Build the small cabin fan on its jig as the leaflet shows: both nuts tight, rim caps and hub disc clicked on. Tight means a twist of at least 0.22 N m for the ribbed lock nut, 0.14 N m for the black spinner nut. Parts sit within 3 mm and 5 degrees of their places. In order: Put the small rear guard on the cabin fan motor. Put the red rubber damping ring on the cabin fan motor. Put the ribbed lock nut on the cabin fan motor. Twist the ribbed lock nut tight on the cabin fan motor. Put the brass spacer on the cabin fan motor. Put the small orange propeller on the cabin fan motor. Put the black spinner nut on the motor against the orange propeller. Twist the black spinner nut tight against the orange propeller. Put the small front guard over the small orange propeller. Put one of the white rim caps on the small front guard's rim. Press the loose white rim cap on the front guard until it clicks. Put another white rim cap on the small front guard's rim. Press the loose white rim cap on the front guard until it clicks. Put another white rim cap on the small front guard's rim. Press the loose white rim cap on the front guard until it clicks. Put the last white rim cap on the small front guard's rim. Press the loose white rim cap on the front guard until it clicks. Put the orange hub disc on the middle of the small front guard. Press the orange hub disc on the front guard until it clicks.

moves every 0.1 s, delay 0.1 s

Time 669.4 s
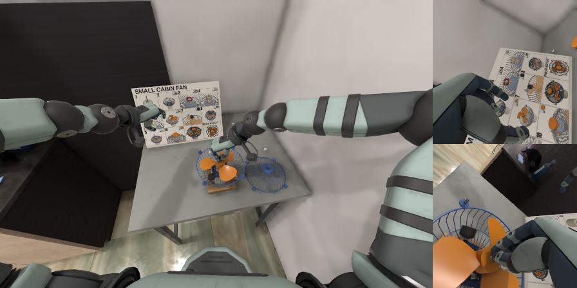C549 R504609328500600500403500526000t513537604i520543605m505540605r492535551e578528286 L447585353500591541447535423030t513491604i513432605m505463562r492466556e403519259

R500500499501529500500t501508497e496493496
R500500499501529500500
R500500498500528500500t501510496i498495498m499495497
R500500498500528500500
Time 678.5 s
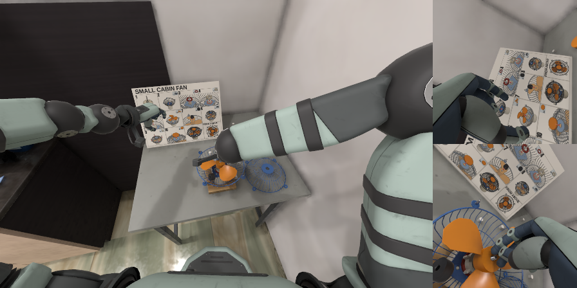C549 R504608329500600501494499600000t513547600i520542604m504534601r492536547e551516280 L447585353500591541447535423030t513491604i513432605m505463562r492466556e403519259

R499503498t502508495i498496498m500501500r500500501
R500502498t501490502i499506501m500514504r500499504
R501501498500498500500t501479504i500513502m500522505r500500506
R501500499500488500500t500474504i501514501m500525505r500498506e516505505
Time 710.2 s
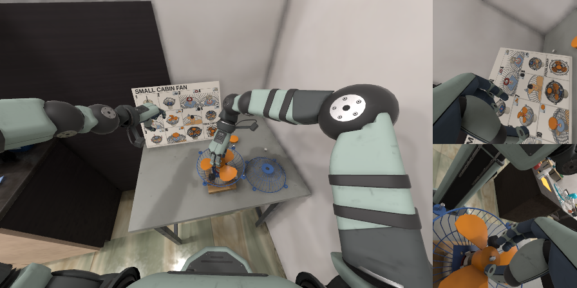C549 R504609328501600500446501416031t512518605i520561605m505561605r492534555e554534296 L447585353500591541447535423030t513491604i513431605m505463562r492466556e403519259

Rt500504500i500497500m500496500
R501500498500501500500t500505500i500495500m500495500
Rt500505500
Rt500505500i500495500m500495500
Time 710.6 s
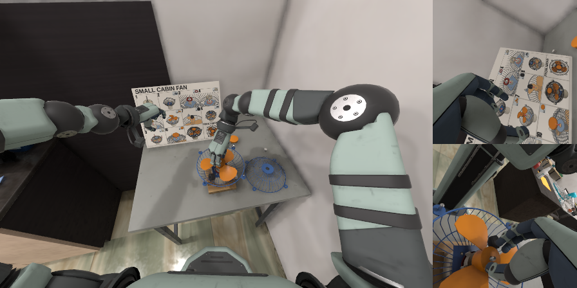C549 R504609328501600500445500416022t512522605i520557605m505557605r492534555e555534296 L447585353500591541447535423030t513491604i513431605m505463562r492466556e403519259

Rt500504500i500495500m500495500
Rt500504500i500495500m500495500
Rt500504500i500495500m500495500
Rt500505500i500495500m500495500
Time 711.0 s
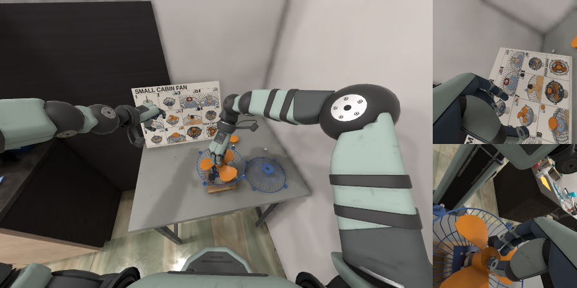C549 R504609328501600500445501416013t513526605i520552605m505552605r492534555e555534296 L447585353500591541447535423030t513491604i513431605m505463562r492466556e403519259

Rt500505500i500495500m500495500
Rt500505500i500495500m500495500
Rt500505500i500495500m500495500
R501499499500505500500t500500499i500495500m500495500
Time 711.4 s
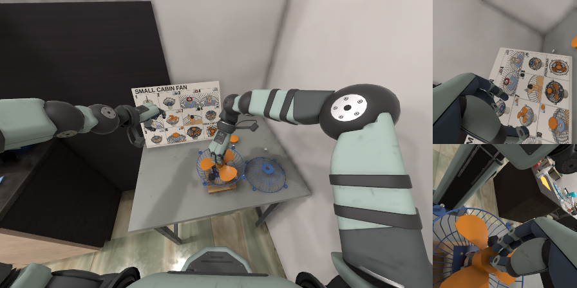C549 R504609328501600500445501417002t513531605i520546606m505546605r492534555e555534296 L447585353500591541447535423030t513491604i513432605m505463562r492466556e403519259

R501499499500515500500t500506498i500498499m500498499
R501499498500523501500t501507497i499498498m500499498r500500499
R501499499500527501500t501509498i499498499m500498499r500500498e529502498
R501500499500528500500t501508498i499498499m500498499
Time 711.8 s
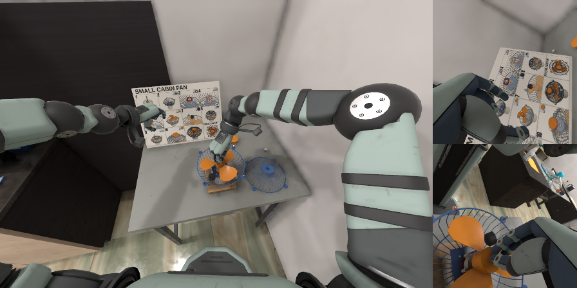C549 R504609328500600500427500432000t513535603i519543605m505543604r492534555e560533295 L447585353501591541447535423030t513491604i513431605m505463562r492466556e403519259

R500500499500529500500t501507498i500497499m500497499r500500498
R500500499500529500500t501507497i499496498r500500498
R500500499500528500500t501508497m500497498
R500500499500528500500t500504498i499498499m500498499
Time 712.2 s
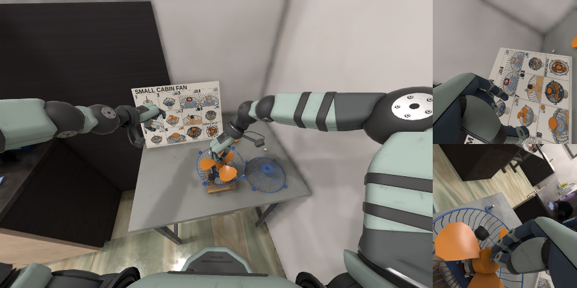C549 R504609328500600499405500468000t513537603i519543605m505543604r492534552e572533292 L447585353500591541447535423030t513491604i513431605m505463562r492466556e403519259

R500500498500528500500
R500500498500528500500t501506498i500497499e515501493
R500499499500528500500t501507498i500496499m499497499
R501499499500528500500t501505499i500497499m500498499
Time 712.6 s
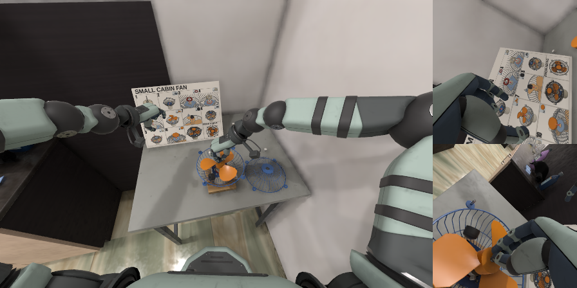C549 R503608328500600499401500514000t513537603i520543605m505543605r492534552e580532288 L447585353500591541447535423030t513491604i513431605m505463562r492466556e403519259

R500500499501528500500
R500500499501528500500t501506498
R501500499500529500500t501507497i499496499m499497498r500501499
R501500499500529499500t501508497m499496498
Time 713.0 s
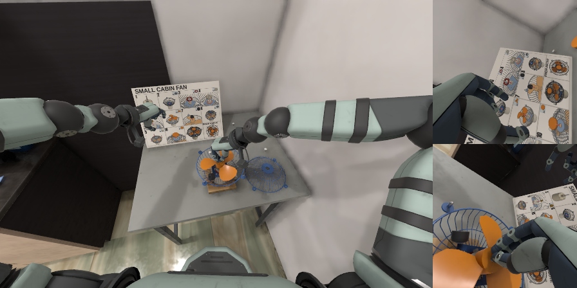C549 R503608328500600500413500549000t513537604i520543605m506544605r492534552e581530286 L447585353500591541447535423030t513491604i513431605m505463562r492466556e403519259

R500500499500528499500t501509496i498495498m499495497r500501498
R500500499500528500500r500500498e481490500
R500500499500528500500r500500498
R500500499500529500500i499495498r500501498
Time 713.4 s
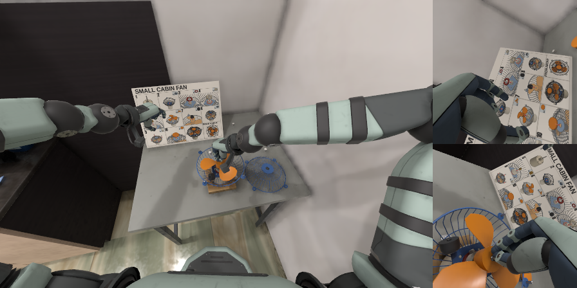C549 R504609328500600500444500583000t512538603i519543605m505544604r492535549e572524285 L447585353500591541447535423030t513491604i513431605m505463562r492466556e403519259

R500500499500529500500t502510496i499494498m500494498
R500500498500529500500t501506498i499496499m500496499
R500500498500528500500t501505498r500499501
R500500498500524500500t501506498i499496498m500496498r500499502
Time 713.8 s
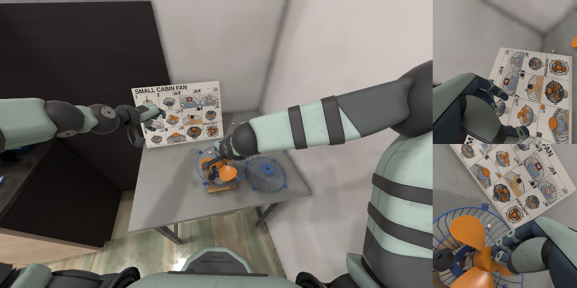C549 R504608329500600500478500598000t513538603i520543605m505543605r492536548e561520284 L447585353500591541447535423030t513491604i513431605m505463562r492466556e403519259

R500500498500514500500t501508497i499494497m500495497
Rt501509496
Rt501510496m499494497
Rt502511495i498494497m499493496
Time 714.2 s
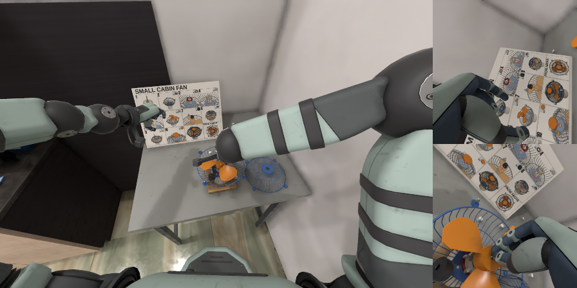C549 R504608329500600501495499600000t513539603i520543605m506544605r492535550e553519283 L447585353500591541447535423030t513491604i513431605m505463562r492466556e403519259

Rt501510496i498495498m499494497
Rt501499499i499502500m500503499r500499502
Rt500485502i500512501m501514501r500499504
Rt500479502i502517501m501518501r500499505
Ri500515500m501516501
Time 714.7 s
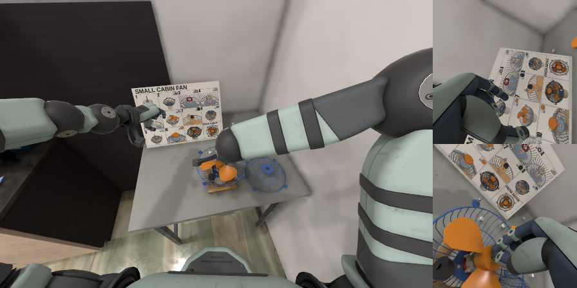C549 R504609328500600500495500600000t513536603i520546605m505546604r492534552e553519283 L447585353500591541447535423030t513491604i513431605m505463562r492466556e403519259

hold
Rm500503500
hold
R501499499
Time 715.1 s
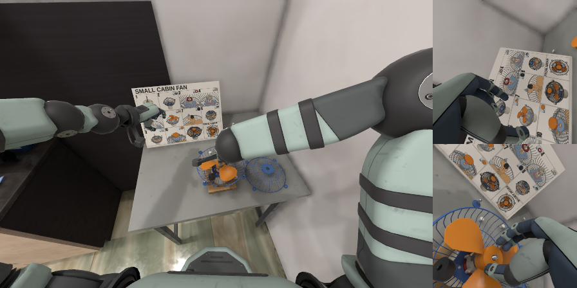C549 R504609328500600500495500600030t513518605i520561605m506561605r492534555e553519283 L447585353500591541447535423030t513491604i513432605m505463562r492466556e403519259

hold
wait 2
R501499499500496500500
R501500499500485500500e521506505
R502500499499471500500
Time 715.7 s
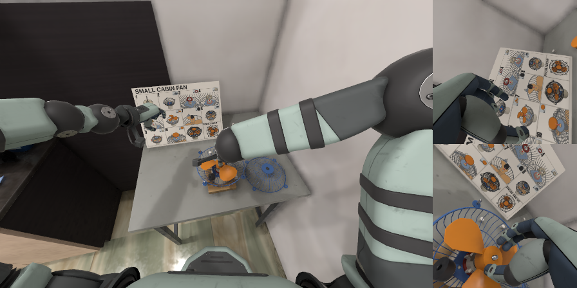C549 R504608328500600500490500600031t513518605i520561605m505562605r492534555e557519283 L447585353501591541447535423030t513491604i513431605m505463562r492466556e403519259

R502500499499458501500
R502499499500449501500
R502499499500445501500
R501499499500443501500
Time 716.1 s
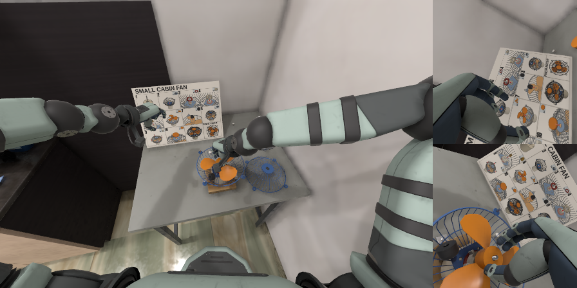C549 R503609328501600499433501574031t513518605i520561605m505562605r492534555e577527285 L447585353500591541447535423030t513491604i513431605m505463562r492466556e403519259

R500499499500442501500
R500499499500442501500
R501499499500443501500
R501499499500443501500
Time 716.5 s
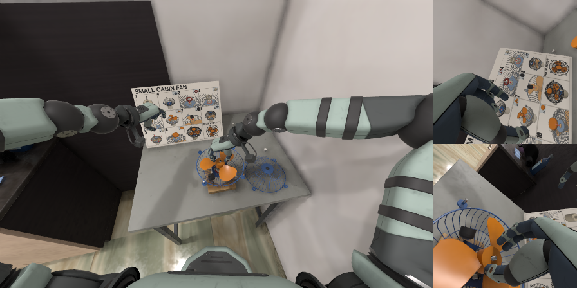C549 R503609328501600499401501510031t513518605i520561605m505562605r492534555e579532288 L446585353500591541447535423030t513491604i513431605m505463562r492466556e402519259

R501500498500442501500
R501500498500446501500
R501499498500457500500
R501499498500470500500
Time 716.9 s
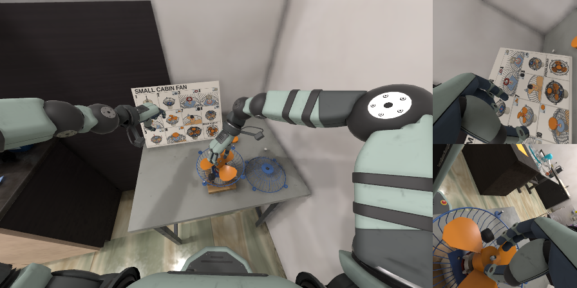C549 R504609328500600500424500435031t513518605i520561605m505562605r492534555e563534294 L447585353500591541447535423030t513491604i513431605m505463562r492466556e403519258

R501499498500485500500
hold
hold
hold
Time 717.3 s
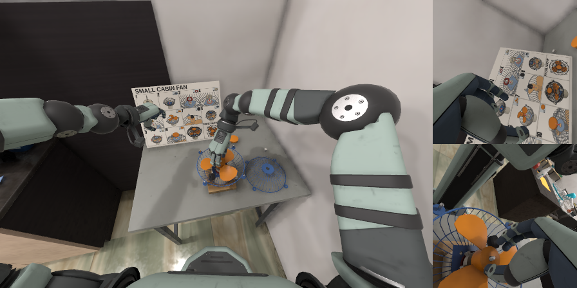C549 R504608328500600500445500416031t513518605i520561605m505562605r492534555e555534296 L447585353500591541447535423030t513491604i513432605m505463562r492466556e403519258

Rt500504500i500498500m500498500
Rt500507500i500496500m500495500
hold
R501500498500501500500t500506500i500496500m500495500
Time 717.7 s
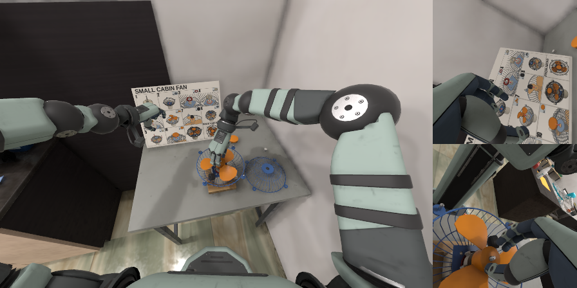C549 R504608328500600500445500416026t513521605i520559605m505560605r492534555e555534296 L447585353500591541447535423030t513491604i513431605m505463562r492466556e403519258

Rt500505500i500496500m500495500
Rt500505500i500496500m500495500
Rt500505500i500496500m500495500
Rt500505500i500496500m500495500
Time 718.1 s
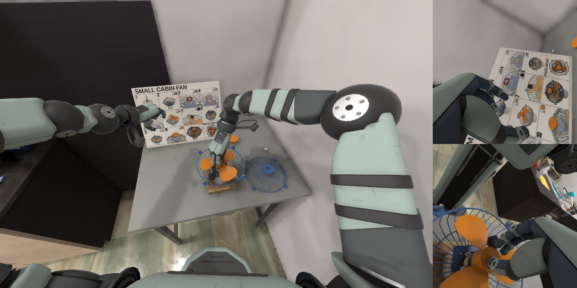C549 R504609328500600500444500417014t513528605i520554605m505553605r492534555e555534296 L447585353500591541447535423030t513491604i513431605m505463562r492466556e403519258

Rt500505500i500496500m500495500
Rt500505500i500496500m500495500
Rt500501499i500496500m500495500
R501499499500504500500i500496500m500495500
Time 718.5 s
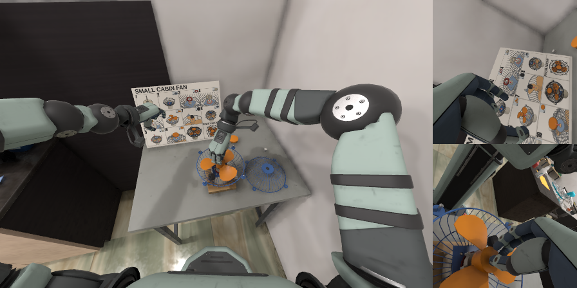C549 R504609328500600500444500417004t513532605i520550605m505548605r492534555e555534296 L447585353500591541447535423030t513491604i513431605m505463562r492466556e403519258

R501499499500514500500i500495500m500496500
R501499499500523500500i500495500m500497500
R501499499500527500500i500497500m500499500e529502498
R501499499500528500500t501509497i499497498m499496497r500500499
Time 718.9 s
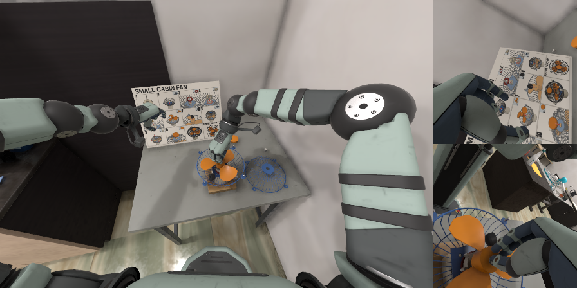C549 R504608328501600500430500428000t513532604i520545605m505542605r492534555e561533295 L447585353501591541447535423030t513491604i513431605m505463562r492466556e403519258

R501500499500529500500t502519493i498493496m499491495r500500498
R501500499500529500500t503526487i497489494m499488492r500500497
R501499498500528500500
R500499498500528500500t502518491i498492496m499492495r500500498
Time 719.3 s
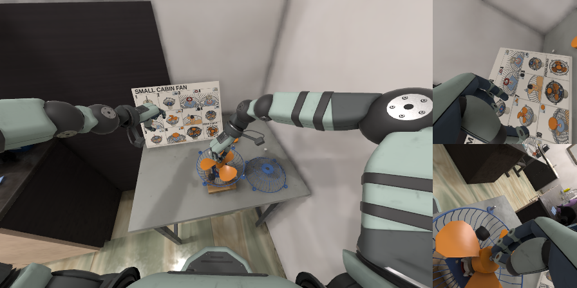C549 R504609328501600499405500468000t513538603i519542604m505539604r492534553e575534292 L447585353500591541447535423030t513491604i513431605m505463562r492466556e403519258

R499499498500528500500t502511495i499495498m500495497r500500498
R500500499500528500500t502510495i498494497m500496498r500500498
R500499500501528500500t502511495i498493497m501496498r500500498
R501499500501528500500t501512494i497492496m500495497r500501498
